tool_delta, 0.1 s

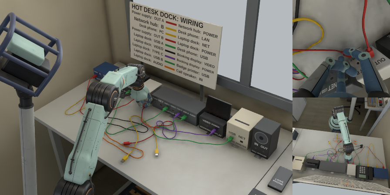R -96 1155 1546, 7 97 23, 29 -24 93, 24, tips 0 28 102, 13 8 147, -13 8 147. Base. Camera 1179, -4 58 81, 100 7 0

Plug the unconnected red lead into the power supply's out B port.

R499499502500500500501t500500500i500500500m500500500 B500500500
